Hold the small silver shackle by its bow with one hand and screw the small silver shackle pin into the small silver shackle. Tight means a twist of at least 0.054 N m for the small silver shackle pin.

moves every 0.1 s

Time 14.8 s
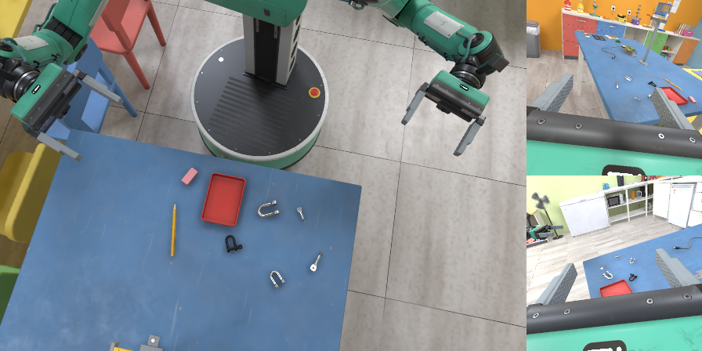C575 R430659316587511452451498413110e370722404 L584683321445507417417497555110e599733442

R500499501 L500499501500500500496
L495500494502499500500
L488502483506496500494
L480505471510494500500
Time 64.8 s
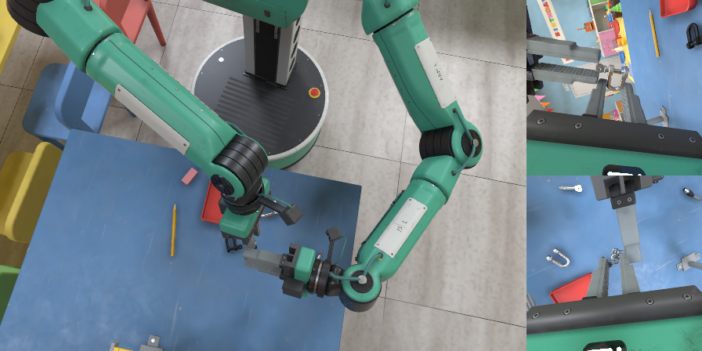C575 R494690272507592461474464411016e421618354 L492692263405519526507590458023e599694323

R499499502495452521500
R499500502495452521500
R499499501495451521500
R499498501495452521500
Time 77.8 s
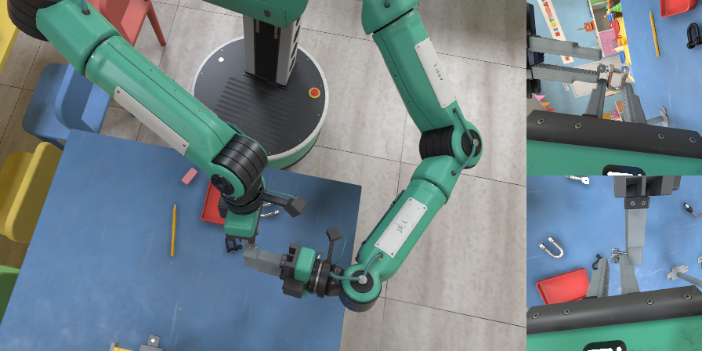C575 R494690272507592461486462409015e420620354 L492692263405519526507590458023e599694323

R499498501497471512500
R500498501496461517500e501504499
R499499501496466515500
R500500501497477510500
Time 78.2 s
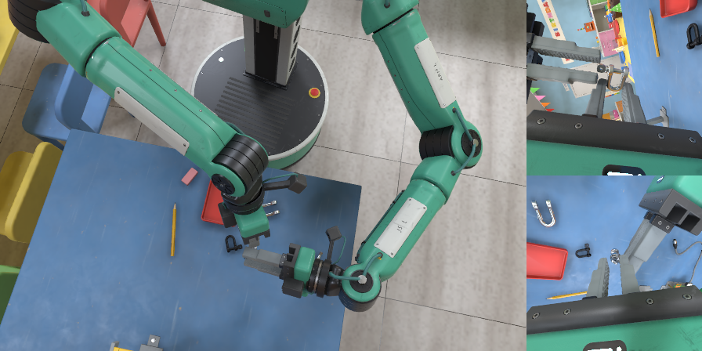C575 R494690272507592460537461416016e420621354 L492692263405519526507590458023e599694323

R499500501498483507500
R499499501499485507500
R500499502499485507500
R500499502498482507500
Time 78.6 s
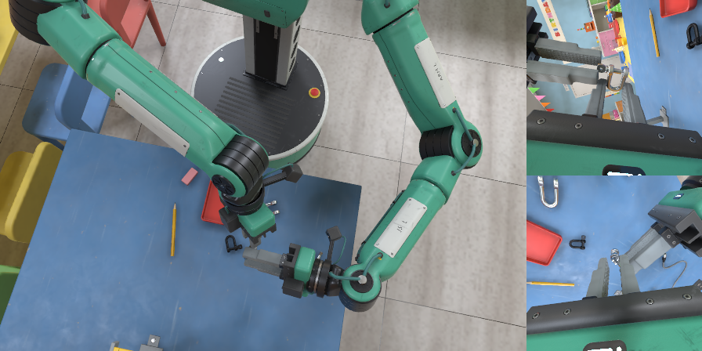C575 R494690272507592460560465429016e420622353 L492692263405519526507590458023e599694323

R500500501497472511500
R499500500496465515484
R499500501497475511500
R500500502499492504500
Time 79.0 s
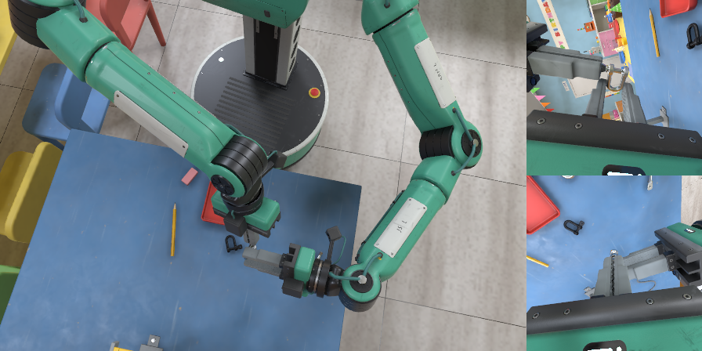C575 R494691272507591460587475459002e419624353 L492692263405519526507590458023e599694323

R500499502502517493500
R500499502504537484500e505498500
R500499502505546480500
R500499502505547479500
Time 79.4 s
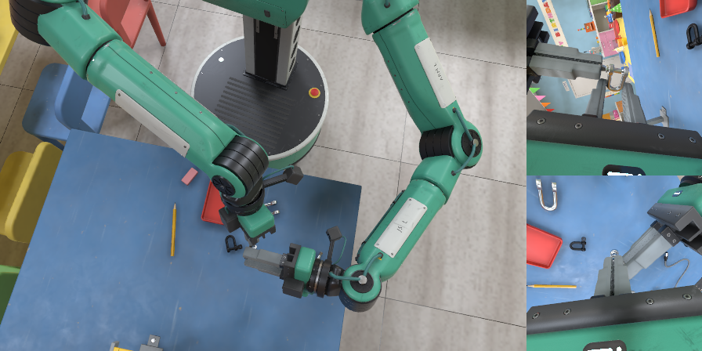C575 R494691272507592461546462420002e420622353 L492692263405519526506590458023e599694323

R500499502504547479500
R499499502504548479500
R499499502505547479500e504496501
R500500501505545480500
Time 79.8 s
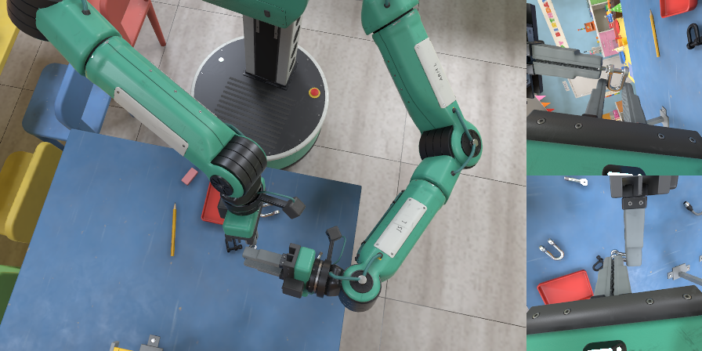C575 R494691272508592461470464411002e420620354 L492692263405519526506590458023e599694323

R500499501504534485500
R499499501502523490500
R499499502502517493500
R499499502502515494500 L499499502500500500500
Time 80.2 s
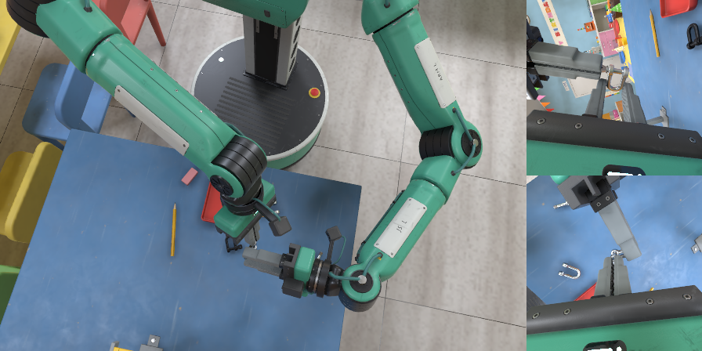C575 R494691272508592461437474427002e421619354 L492692263405519526507590458023e599694323

R499499501502515494500
R499499501502518492500
R499499501503529487500
R499499502504541482500
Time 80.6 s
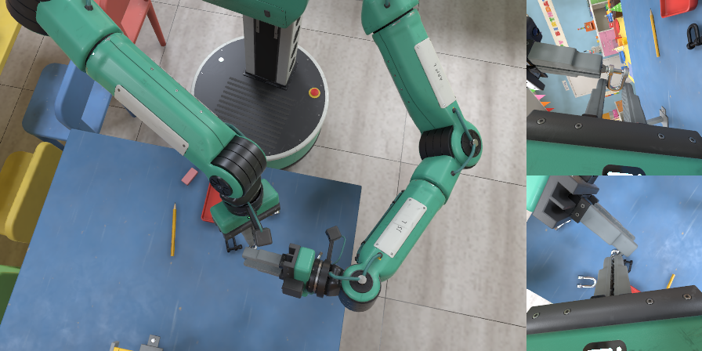C575 R494691272509592461411489455002e421618355 L492692263405519526507591458023e599694323

R500499502505546480500
R500499501505547480500e509494502
R500499501505548479500
R499499501504544481500
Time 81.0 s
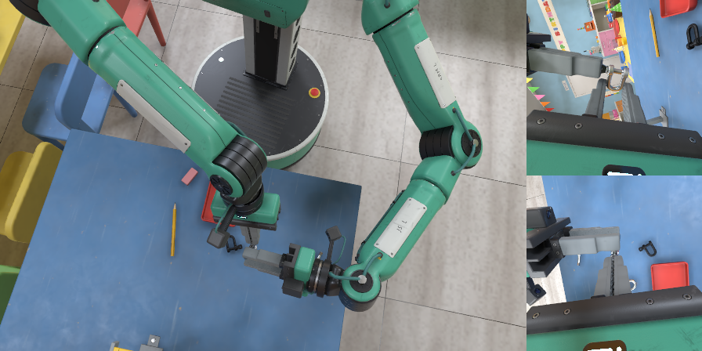C575 R494691272509591460405520524002e424614356 L492692263405519526507591458023e599695323

R499499501503527488500
R499499501501510496500
R499499501
hold
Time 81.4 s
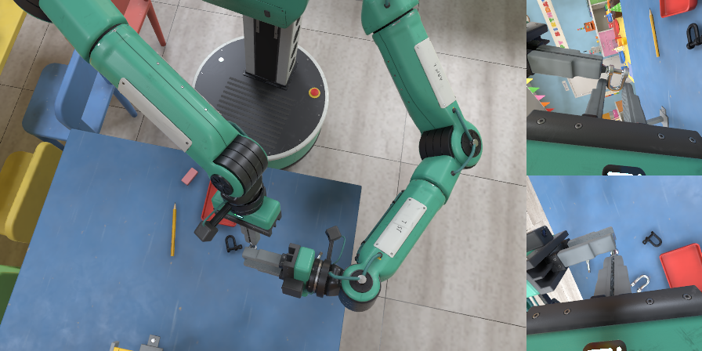C575 R494691272508591460412525539002e425613356 L492692263405519526507590458023e599694323

R499499501500499500514
R499499501500498500500
R499499502499495502500
R499498502497482508500
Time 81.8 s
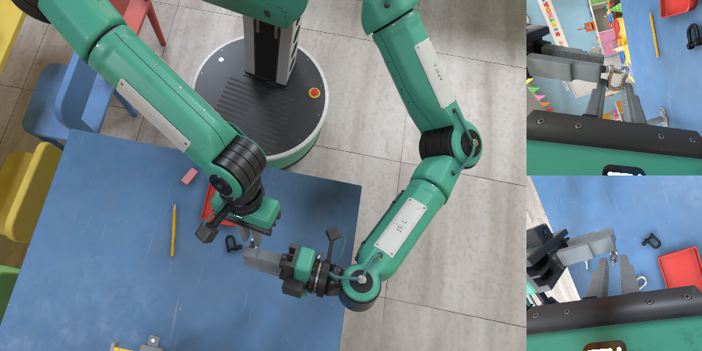C575 R494691272508591460408523533016e424613356 L492692263405519526506591458023e599695323

R500497502496468514500
R499497502496458518500
R499498502496454520500
R499498502495452521500
